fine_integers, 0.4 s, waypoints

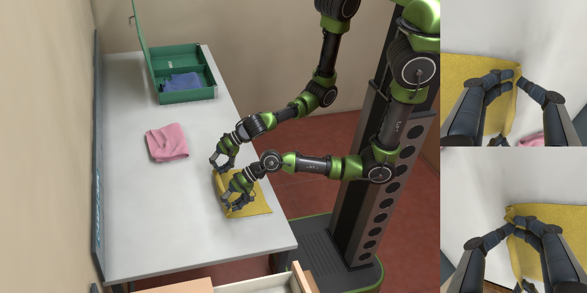R 529 -102 844, 31 1 -95, -95 5 -31, 0, tips 0 -6 141, 12 8 144, -12 5 144. L 533 97 843, 30 -1 -95, 95 6 30, 1, tips 0 10 143, 12 -8 143, -12 -7 143. Base. Camera 814 1033 1953, -19 -74 -65, -97 24 1
52937,-10219,84382,-19901,20983,-3080,0,0,-607,14106,1151,788,14424,-1152,532,14366,53332,9687,84312,19867,21067,3024,67,0,1025,14299,1151,-803,14325,-1152,-701,14318,0,0,0

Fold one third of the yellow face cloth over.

52718,-10373,82941,-19522,20637,-3669,0,0,1415,12820,1152,-1173,13435,-1151,-1166,13454,53115,9826,82940,19511,20663,3614,0,0,-1574,12776,1152,994,13526,-1151,1075,13439,3,-18,-1
